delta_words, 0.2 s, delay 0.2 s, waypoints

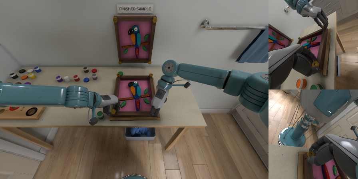R 113 492 286, 1 100 0, -59 1 -81, 18, tips 15 30 124, 23 62 125, 6 62 125. L -108 491 285, -1 100 0, -72 -1 -69, 17, tips 15 -31 124, 24 -63 125, 6 -64 125. Base. Head 0 49. Camera 554, 0 75 66, 100 0 0

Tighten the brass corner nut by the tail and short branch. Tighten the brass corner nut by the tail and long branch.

R away 1 cw 39 tipleft 1 close 15t501517495i499494498m499491496 L right 1 up 1 away 1 cw 39 close 15t502484495i499508498m500507498 B500500500 E500500
